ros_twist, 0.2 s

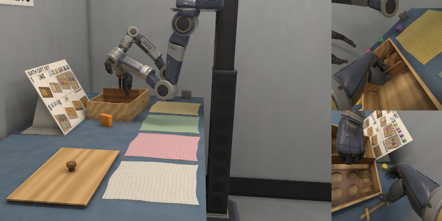R 463 -155 188, 1 0 -100, 72 70 0, 64, tips 15 7 124, 21 86 126, 4 87 125, -12 87 121, -28 89 109. L 374 -4 98, -1 -5 -100, 15 99 -5, 0, tips 16 -37 124, 21 -52 126, 4 -53 125, -13 -52 120, -27 -52 109. Base. Camera 34 1750 475, 8 -96 -26, -100 -8 2

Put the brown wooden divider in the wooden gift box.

right_twist: {linear: {x: 0.000, y: 0.000, z: 0.000}, angular: {x: 0.00, y: 0.00, z: 0.00}}
right_gripper: {position: 0.064}
right_thumb: {thumb_x: 0.000, thumb_y: 0.000, thumb_z: 0.000}
right_index: {index_x: 0.000, index_y: 0.000, index_z: 0.000}
right_middle: {middle_x: 0.000, middle_y: 0.000, middle_z: 0.000}
right_ring: {ring_x: 0.000, ring_y: 0.000, ring_z: 0.000}
right_little: {little_x: 0.000, little_y: 0.000, little_z: 0.000}
left_twist: {linear: {x: 0.000, y: -0.002, z: -0.024}, angular: {x: 0.00, y: 0.00, z: 0.00}}
left_gripper: {position: 0.001}
left_thumb: {thumb_x: 0.000, thumb_y: 0.000, thumb_z: 0.000}
left_index: {index_x: 0.000, index_y: 0.000, index_z: 0.000}
left_middle: {middle_x: 0.000, middle_y: 0.000, middle_z: 0.000}
left_ring: {ring_x: 0.000, ring_y: 0.000, ring_z: 0.000}
left_little: {little_x: 0.000, little_y: 0.000, little_z: 0.000}
cmd_vel: {linear: {x: 0.000, y: 0.000}, angular: {z: 0.00}}
